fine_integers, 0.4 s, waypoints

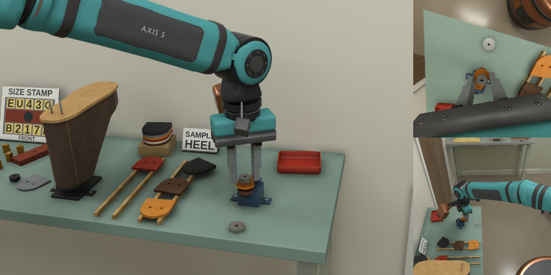R 420 -563 78, 0 0 -100, -14 99 0, 31. Camera -441 -499 534, 92 0 -40, -3 -100 -7
42031,-56268,7831,-2205,31292,72,3109

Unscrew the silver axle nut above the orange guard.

42073,-56267,7828,13454,28372,-36,3109
